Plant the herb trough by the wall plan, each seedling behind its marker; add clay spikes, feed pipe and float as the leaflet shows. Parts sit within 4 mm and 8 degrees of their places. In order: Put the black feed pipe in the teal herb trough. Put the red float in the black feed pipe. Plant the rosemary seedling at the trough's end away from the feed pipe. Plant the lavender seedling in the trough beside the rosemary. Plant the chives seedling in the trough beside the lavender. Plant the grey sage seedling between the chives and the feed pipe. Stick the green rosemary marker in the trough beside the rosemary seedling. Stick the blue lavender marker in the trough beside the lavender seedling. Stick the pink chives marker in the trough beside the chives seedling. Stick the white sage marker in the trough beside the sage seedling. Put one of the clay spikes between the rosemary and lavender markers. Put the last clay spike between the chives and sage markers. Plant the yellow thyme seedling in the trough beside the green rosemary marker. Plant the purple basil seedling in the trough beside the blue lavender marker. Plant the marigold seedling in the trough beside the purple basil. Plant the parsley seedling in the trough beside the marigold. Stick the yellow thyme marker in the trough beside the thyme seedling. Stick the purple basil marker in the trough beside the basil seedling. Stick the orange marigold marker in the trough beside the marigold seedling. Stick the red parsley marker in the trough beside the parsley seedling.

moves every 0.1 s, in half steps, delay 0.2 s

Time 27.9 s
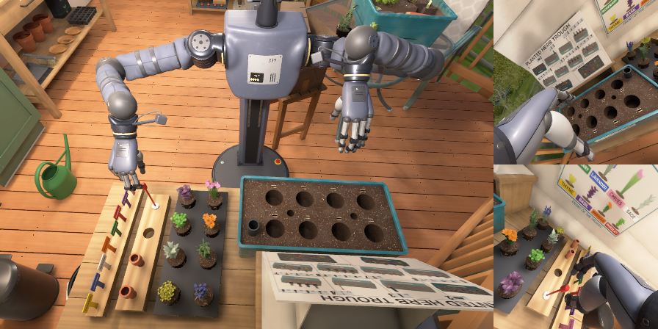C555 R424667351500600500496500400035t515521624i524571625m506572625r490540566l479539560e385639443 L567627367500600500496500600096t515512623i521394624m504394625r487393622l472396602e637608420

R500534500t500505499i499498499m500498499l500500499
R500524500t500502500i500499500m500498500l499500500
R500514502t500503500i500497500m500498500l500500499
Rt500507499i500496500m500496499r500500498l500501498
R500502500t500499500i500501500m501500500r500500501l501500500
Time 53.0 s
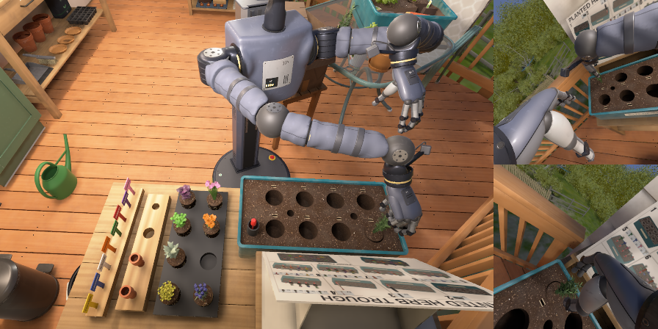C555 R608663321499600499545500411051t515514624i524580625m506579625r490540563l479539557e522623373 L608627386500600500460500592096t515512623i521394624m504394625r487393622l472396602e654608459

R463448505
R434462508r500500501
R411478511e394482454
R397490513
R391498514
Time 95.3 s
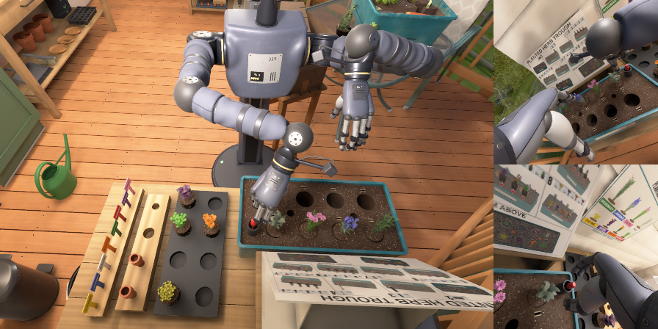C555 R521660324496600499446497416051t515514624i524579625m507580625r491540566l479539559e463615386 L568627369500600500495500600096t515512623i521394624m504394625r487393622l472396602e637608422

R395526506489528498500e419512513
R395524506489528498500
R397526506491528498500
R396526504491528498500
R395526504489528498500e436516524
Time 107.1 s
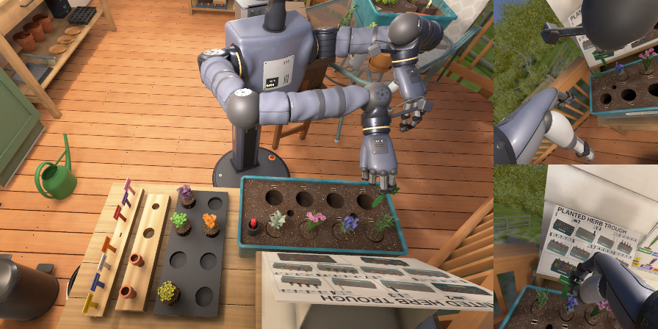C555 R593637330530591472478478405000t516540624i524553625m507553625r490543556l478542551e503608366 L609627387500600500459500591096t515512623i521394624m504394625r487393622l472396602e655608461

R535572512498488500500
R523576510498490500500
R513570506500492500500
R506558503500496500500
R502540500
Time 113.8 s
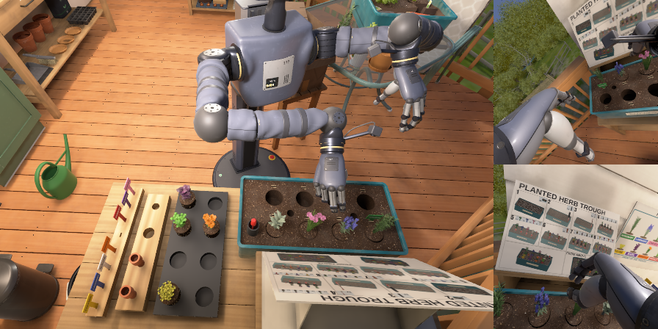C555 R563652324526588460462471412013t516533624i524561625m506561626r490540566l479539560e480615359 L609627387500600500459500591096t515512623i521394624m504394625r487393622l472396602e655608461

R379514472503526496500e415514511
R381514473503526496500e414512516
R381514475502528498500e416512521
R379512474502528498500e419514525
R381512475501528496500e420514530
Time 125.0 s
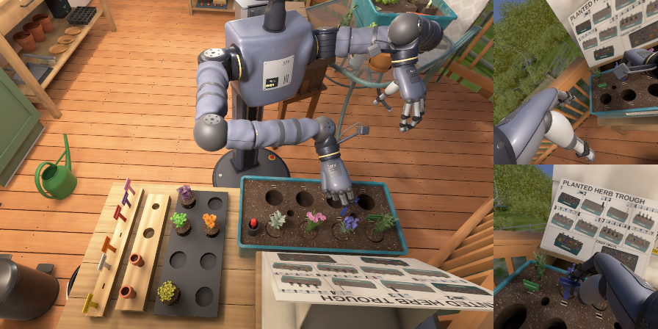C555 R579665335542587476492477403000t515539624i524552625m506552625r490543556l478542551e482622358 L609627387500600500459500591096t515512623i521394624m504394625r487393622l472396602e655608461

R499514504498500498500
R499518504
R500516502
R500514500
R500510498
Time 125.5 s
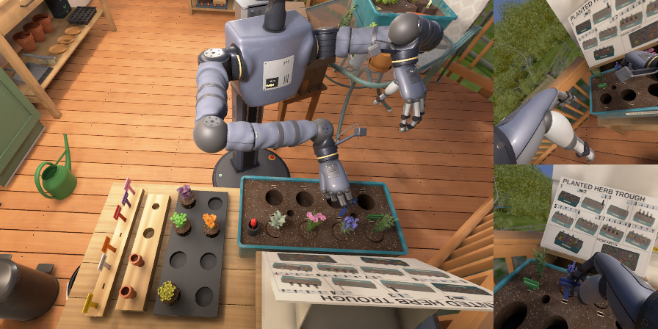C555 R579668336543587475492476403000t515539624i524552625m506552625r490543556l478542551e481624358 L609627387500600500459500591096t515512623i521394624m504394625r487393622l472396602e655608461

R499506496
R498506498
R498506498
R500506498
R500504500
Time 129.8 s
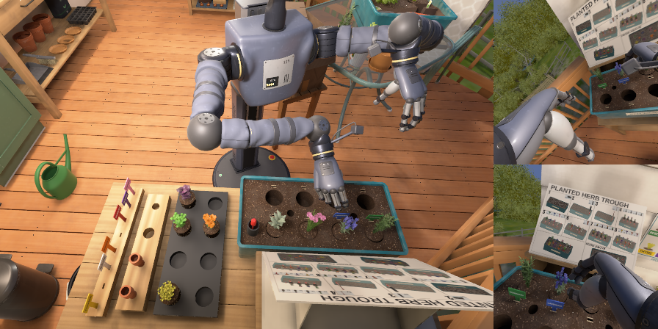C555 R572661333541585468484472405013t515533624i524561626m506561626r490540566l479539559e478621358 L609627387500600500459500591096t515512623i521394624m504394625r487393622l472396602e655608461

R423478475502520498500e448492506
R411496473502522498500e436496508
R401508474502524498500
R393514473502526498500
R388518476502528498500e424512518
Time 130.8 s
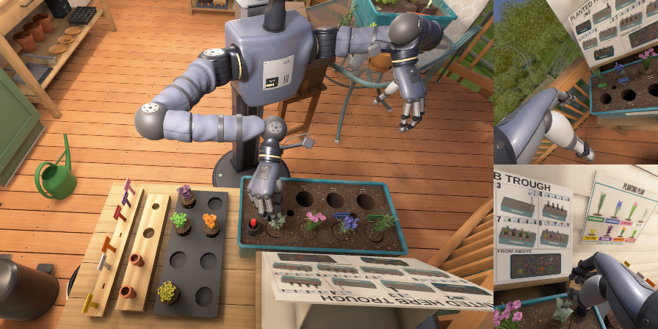C555 R521658320528585456443477421013t515533624i524561626m506561626r490540566l479539559e444620365 L609627387500600500459500591096t515512623i521394624m504394625r487393622l472396602e655608461

R388518504502528498500
R389518510504528499500
R390516515504528499500
R389516521502528498500
R391518525502526498500
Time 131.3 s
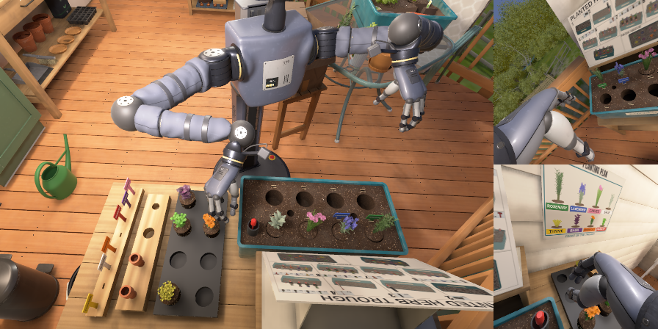C555 R490663321518586452425481437013t515533624i524561626m506561626r490540566l479539559e424625377 L609627386500600500459500591096t515512623i521394624m504394625r487393622l472396602e655608461

R392518529502526498500
R393518535502528498500
R394518540502528498500
R398516544502528498500
R401516549504528499500
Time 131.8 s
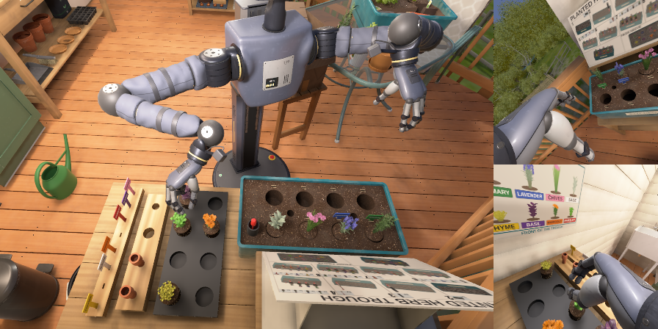C555 R459668329507587451411484458013t515533624i524561626m506561626r490540566l479539559e408630395 L609627386500600500459500591096t515512623i521394624m504394625r487393622l472396602e655608461

R402516553504526499500e466518588 Le500500500
R404516557502526498500
R407516562502528498500
R406516566502528498500
R410516566502526498500e490512598
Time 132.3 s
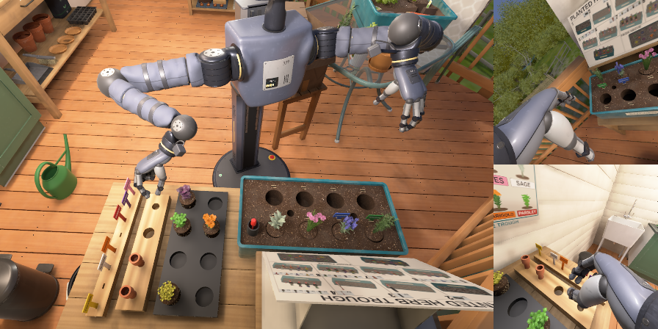C555 R432672344497588452403486481013t515533624i524561626m506561626r490540566l479539559e397634419 L609627386500600500459500591096t515512623i521394624m504394625r487393622l472396602e655608461

R412518571502526498500e498516599
R418526568502524498500
R427536561502518498500
R444542548502512498500
R463548530
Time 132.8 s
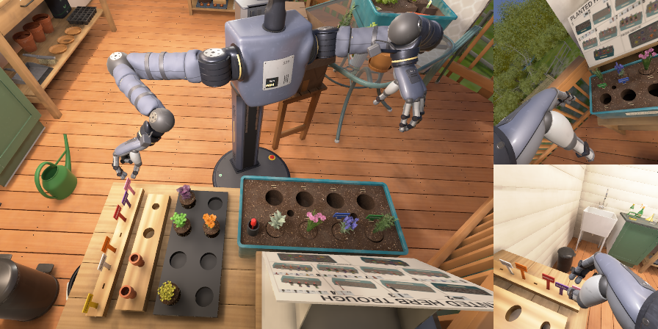C555 R408678362488589456401489504013t515533624i524561626m506561626r490540566l479539559e395637447 L609627387500600500459500591096t515512623i521394624m504394625r487393622l472396602e655608461

R479544517500504500500
R493534507
R498520502
hold
hold
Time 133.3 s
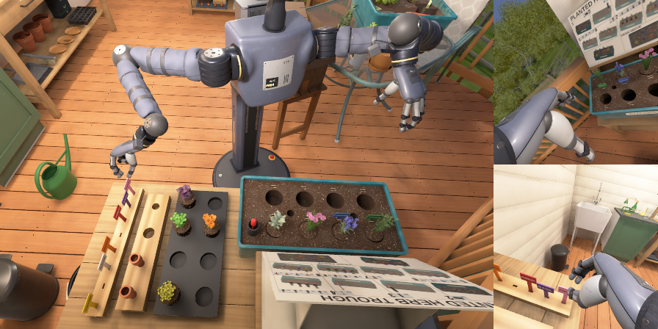C555 R400689368486589457401489509013t515533624i524561626m506561626r490540566l479539559e396636457 L609627387500600500459500591096t515512623i521394624m504394625r487393622l472396602e655608461

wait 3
R500506500e500506502
R500516500e500508498
R500528500
R500538500
R500540502
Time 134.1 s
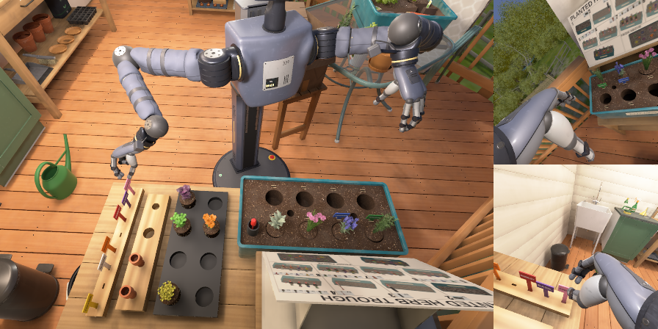C555 R400691368486589457401489509013t515533624i524561626m506561626r490540566l479539559e396637457 L609627387500600500459500591096t515512623i521394624m504394625r487393622l472396602e655608461

R500532502
R500522500
R502514500
R500508500
R500502500
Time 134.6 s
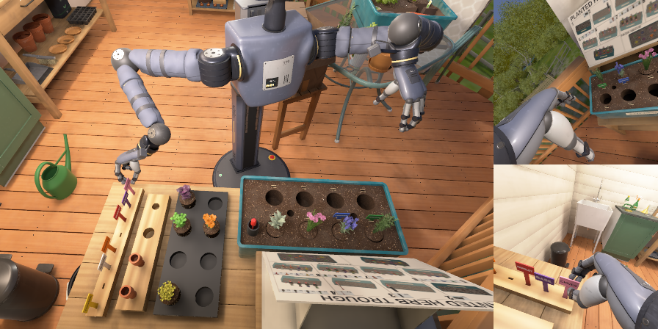C555 R400700368486589457401489509013t515533624i524561626m506561626r490540566l479539559e396637454 L609627387500600500459500591096t515512623i521394624m504394625r487393622l472396602e655608461

hold
hold
Rt500503501i500495500m500495500
Rt500504501i500494500m500494500
Rt500504500i500494500m500494499
Rt500506499i500494499m500493499
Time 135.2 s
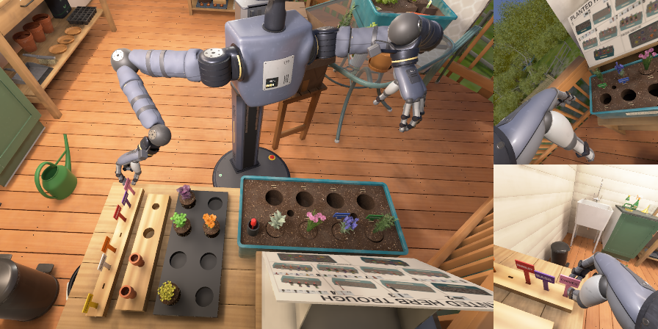C555 R400701368486589457401489509012t515533624i524560626m506561626r490540566l479539559e396638454 L609627387500600500459500591096t515512623i521394624m504394625r487393622l472396602e655608461

Rt500506500i500494500
Rm500496500
Rt500503499i499498499m500499499
Rt501508496i498496497m500497497r500501498l500500499
Rt502513494i498495497m499495496r500500497l500500497
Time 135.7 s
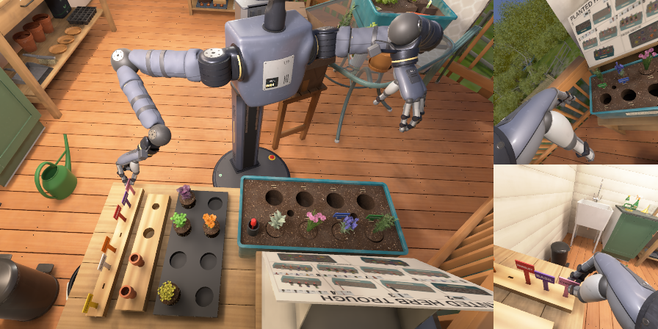C555 R400701368486589457401489509000t515538625i525553626m506553626r490540566l479539559e396638454 L609627387500600500459500591096t515512623i521394624m504394625r487393622l472396602e655608461

hold
Rt502513496i498494498m499493498r500500497
R500494500r500500497l501501498
R500482500i498493497l501501498
R500466500m500494497r500500497l501501498
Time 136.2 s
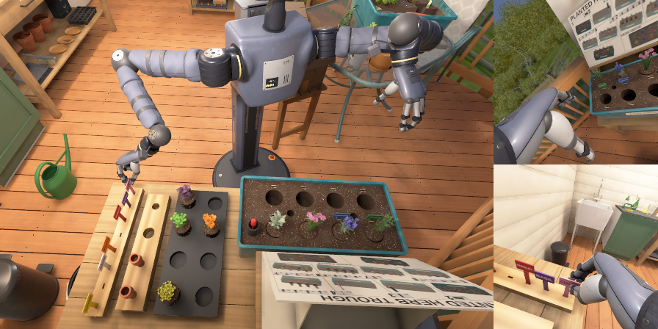C555 R400701368486589457401489509000t515540624i524553626m506553625r490540563l479539556e396638454 L609627387500600500459500591096t515512623i521394624m504394625r487393622l472396602e655608461

R500448500498498500500l500500498
R507436495e504502513
R514428488500496502500t501513495r500501498l500500498e500504502
R529428472500490502500
R542436456500486502500
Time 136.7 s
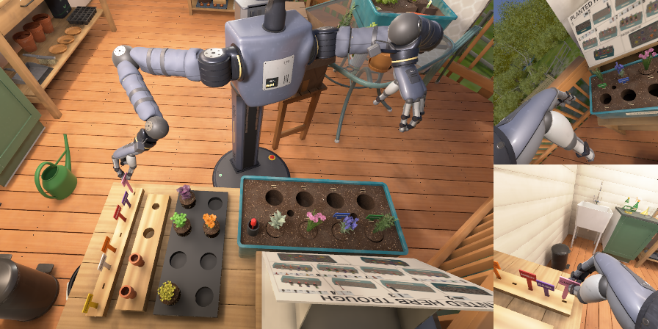C555 R401690368487589456401489509000t515539624i523552625m506552625r490540559l479540553e396637457 L609627387500600500459500591096t515512623i521394624m504394625r487393622l472396602e655608461

R556448444500482502500r499501499l500501499
R565460436498478502500
R572468433498474502500
R576472433498472502500i499494498r500501499
R579474436498472502500
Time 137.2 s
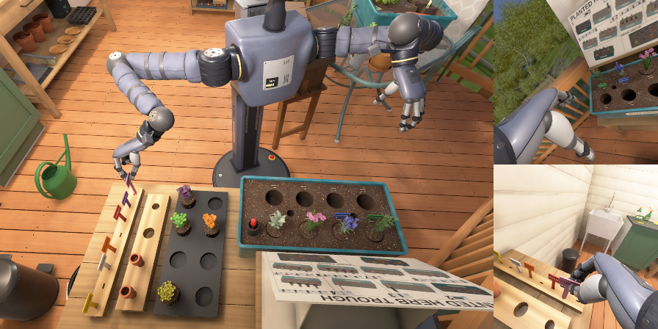C555 R413674356492589454401488494000t515539624i523552625m506552625r490542557l478541551e394636444 L609627387500600500459500591096t515512623i521394624m504394625r487393622l472396602e655608461

R583472438498474502500
R585472441498474502500
R586472445498472502500
R587470451498472502500
R588468456498474502500
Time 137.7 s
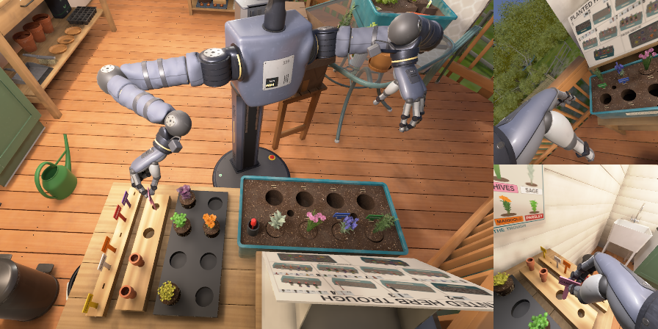C555 R436666338502588452406486470000t515539624i524552626m506552625r490542556l478541551e397633420 L609627387500600500459500591096t515512623i521394624m504394625r487393622l472396602e655608461

R594470460500474502500
R597470463498472502500
R596470469498472502500
R595470477498474500500
R596470483498474500500e543478444
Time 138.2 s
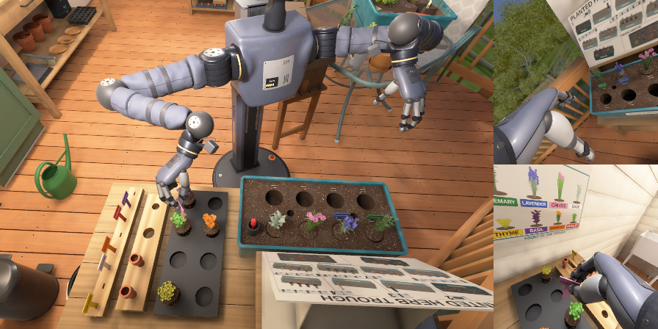C555 R461658326512587453417483447000t515539624i524552626m506552625r490542556l478541551e405629399 L609627386500600500459500591096t515512623i521394624m504394625r487393622l472396602e655608461

R597470487498474502500e547472445
R597468491498474502500
R598470498498474502500
R599472502498474502500
R600472508498472502500
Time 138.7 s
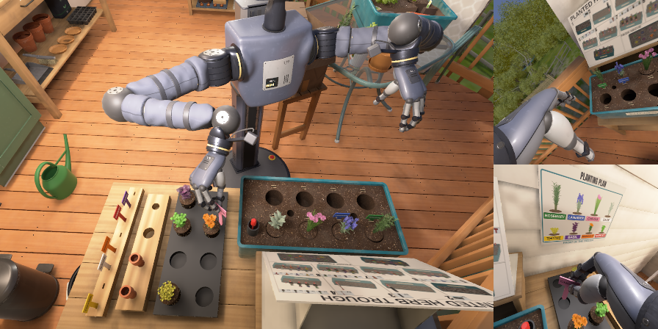C555 R488650322522587456433481428000t515539624i524552626m506552625r490542556l478541551e418624383 L609627387500600500459500591096t515512623i521394624m504394625r487393622l472396602e655608461

R601470512498472502500e555472462
R601470516500474502500
R600470522500474502500
R599474526498472500500
R593476527498474500500e556478477
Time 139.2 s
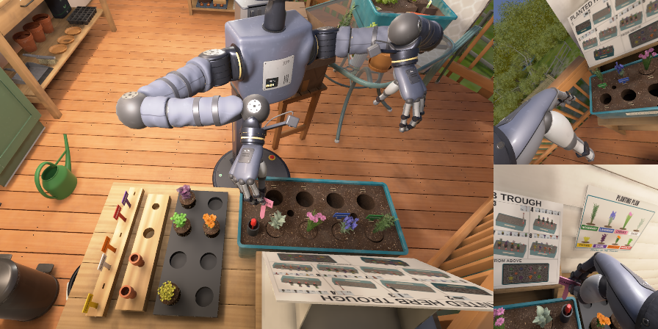C555 R516642324531587462453479414000t515539624i524552626m506552625r490542556l478541551e434617371 L609627386500600500459500591096t515512623i521394624m504394625r487393622l472396602e655608461

R583482528498478502500e554478480
R575494526498478502500e547488483
R567514523500480500500e541500484
R556536519500480500500
R544558515498482500500
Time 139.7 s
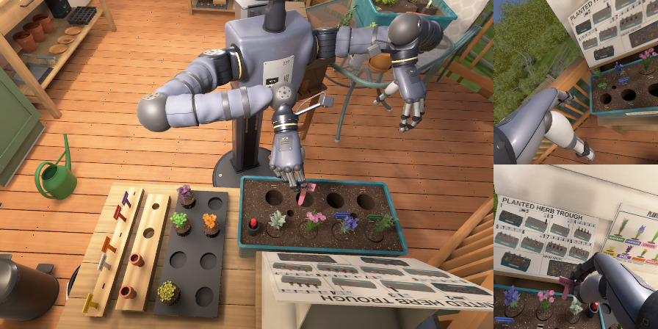C555 R541637332538587468475477406000t515539624i524552626m506552625r490542556l478541551e449612365 L609627387500600500459500591096t515512623i521394624m504394625r487393622l472396602e655608461

R531574511498484500500
R519580507500486500500e503534494
R512576504500490500500
R506564503
R502548502500498500500
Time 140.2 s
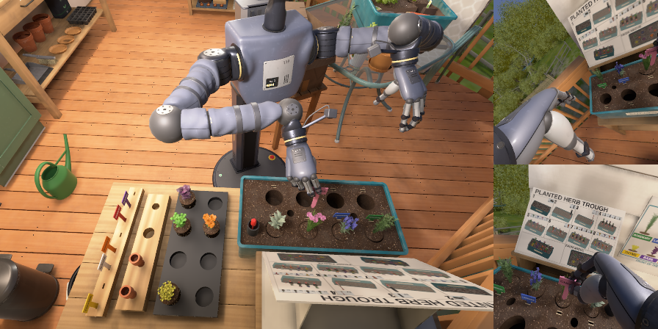C555 R552653335542587474490476403000t515539624i524552626m506552625r490542556l478541551e454619362 L609627386500600500459500591096t515512623i521394624m504394625r487393622l472396602e655608461

R500530502
R498516500
hold
Rt501512496m500493496r500501499
hold
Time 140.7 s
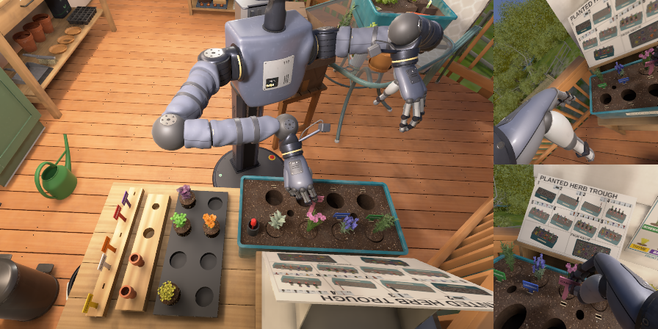C555 R553665336542587475492476403000t515539624i524552626m506552625r490542556l478541551e455625361 L609627386500600500459500591096t515512623i521394624m504394625r487393622l472396602e655608461

hold
hold
R502508502497500504500
R501516506497502506500
R501518506
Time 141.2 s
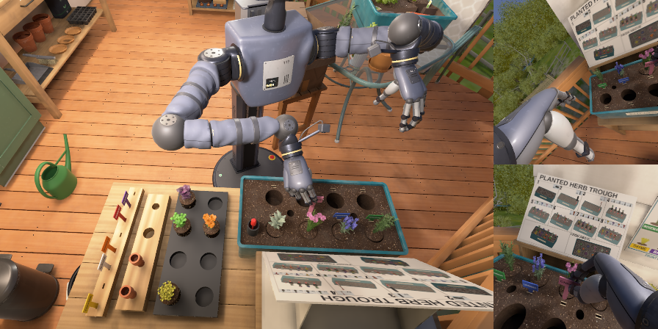C555 R553665336542587475492476403000t515539624i524552625m507552625r490543556l478541551e454625361 L609627387500600500459500591096t515512623i521394624m504394625r487393622l472396602e655608461

R499516504
R500514500
R498510498
R499506496
R501506496
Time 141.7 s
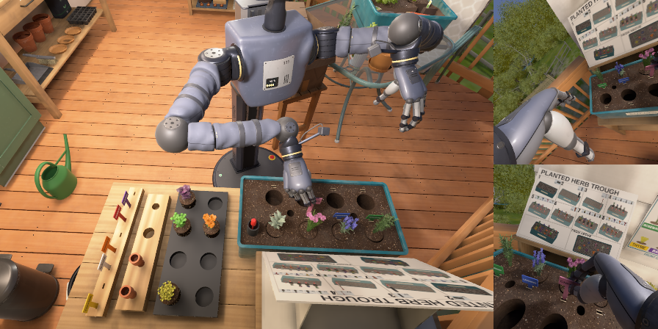C555 R553669337540588474492475404000t515539624i524552625m507552625r490543556l478541551e456627360 L609627387500600500459500591096t515512623i521394624m504394625r487393622l472396602e655608461

R500506498e500496500
R500506500
R500504500
hold
hold
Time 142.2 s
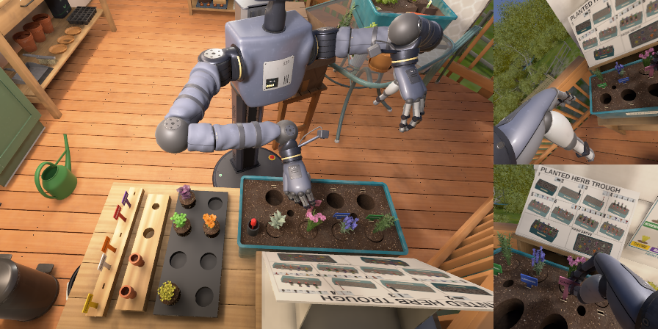C555 R553671336540588474492475404000t515539624i524552625m507552625r490543556l478541551e456627360 L609627387500600500459500591096t515512623i521394624m504394625r487393622l472396602e655608461

hold
hold
hold
R498500502
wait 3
R500506498
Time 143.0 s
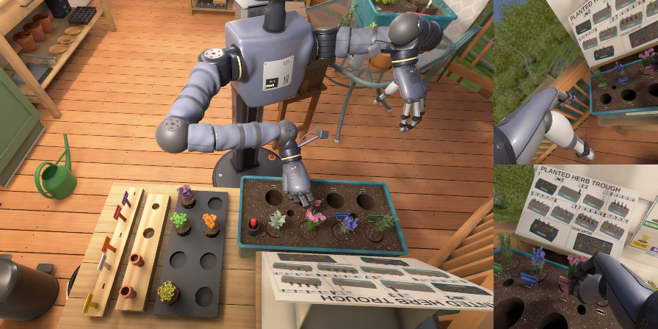C555 R553671336540588474492475404000t515539624i524552625m507552625r490543556l478541551e456628361 L609627387500600500459500591096t515512623i521394624m504394625r487393622l472396602e654608461

R500514498
R499522494
R499528492496502501500
R499534492494504501500
R501536494494504501500
R501532496496502499500e508516499
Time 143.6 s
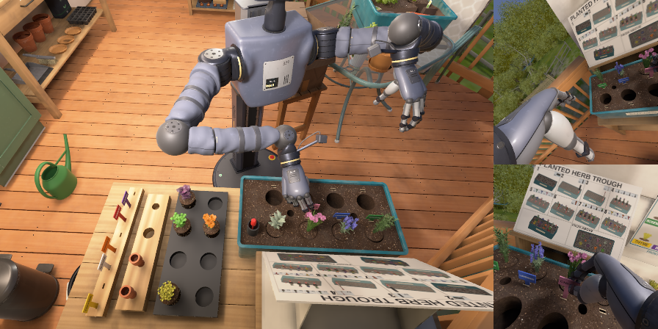C555 R553676335539588473491474404000t515539624i524552626m507552625r490543556l478541551e457630360 L609627387500600500459500591096t515512623i521394624m504394625r487393622l472396602e654608461

R500528498496502499500e504512499
R498522500e504506499
R498514500e500508500
Re500502500
hold
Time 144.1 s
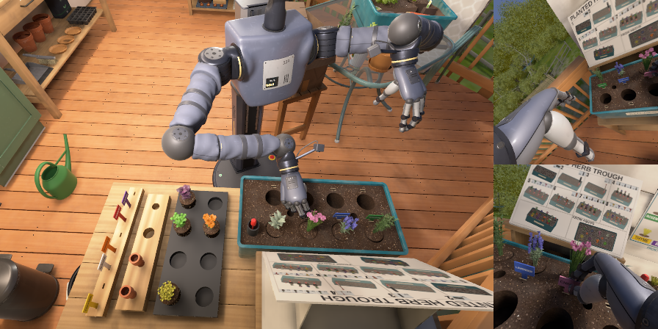C555 R553684334538587468489470405000t515539624i524553626m507552625r490543556l478541551e459635360 L609627387500600500459500591096t515512623i521394624m504394625r487393622l472396602e655608461

hold
hold
Rt501509497i499495498m499495497
Rt500503499i500498499m500498499
Rt500499500i500501500m500501500
Rt500498500i500502500m500502500
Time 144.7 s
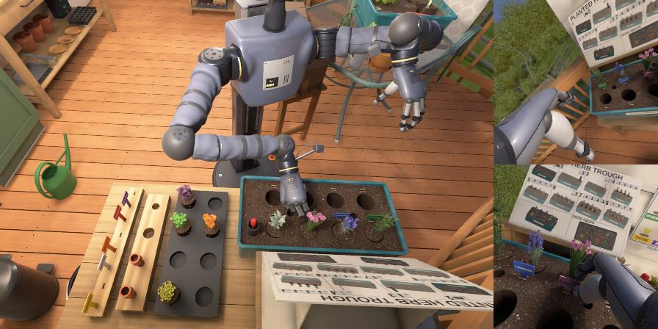C555 R553685334538587468489470405000t515539624i524553626m507552625r490543556l478541551e459635360 L609627387500600500459500591096t515512623i521394624m504394625r487393622l472396602e655608461

Rt500497500i500503500m500503500
Rt500496500i500504500m500504500
Rt500494500i499507500m500507500r500498504l500500503
Rt500496500l500499503
Rt500498500i500503500m499504500r500498507l501498506
Rr500500504
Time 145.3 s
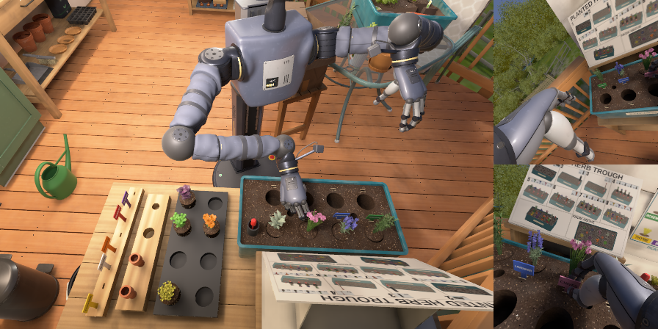C555 R553685334538587468489470405011t515533624i524560626m507559625r490542558l478541553e459635360 L609627387500600500459500591096t515512623i521394624m504394625r487393622l472396602e655608461

R500498500r500500502l500500503
R496488501r500500502l500500502
R489474502l500500502
R485456506r500500502
R483440507r500500502
